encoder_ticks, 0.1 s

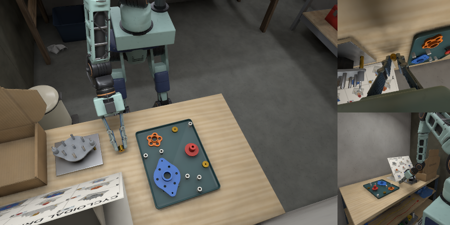R joints 25 39 -7 130 -46 -39 15, 529 -166 42, 70 6 -71, -9 100 -1, 20. Torso joints 365. Base. Camera 905 -142 806, -51 21 -83, 27 96 8
2332,2494,1971,3528,1521,1601,2217,20,365,0,0,2048

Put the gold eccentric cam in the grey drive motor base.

2338,2462,1974,3536,1490,1614,2226,0,364,0,0,2048
